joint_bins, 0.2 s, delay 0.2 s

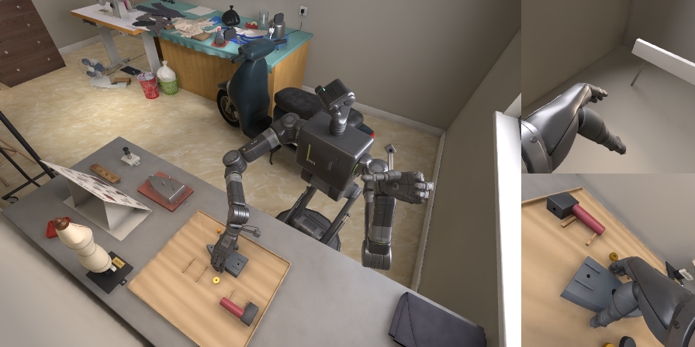R joints 72 20 -73 77 41 -66 46, 623 -48 22, 0 0 -100, 98 21 1, 96, tips 15 -12 123, 21 107 124, 4 106 125, -12 107 121, -28 105 102. L joints 70 31 0 131 -3 -64 90, 412 311 663, 84 -32 44, 0 -81 -59, 96, tips 15 12 123, 21 -106 124, 4 -106 125, -13 -107 122, -28 -104 102. Torso joints 246. Base. Camera 896 348 1088, -51 -44 -74, -68 73 3

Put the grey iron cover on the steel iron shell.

128 128 128 128 128 128 128 234 128 129 128 128 127 128 128 126 128 128 126 128 128 127 128 128 128 128 128 128 128 128 255 128 128 128 128 128 128 128 128 128 128 128 128 128 128 128 128 128 128 128
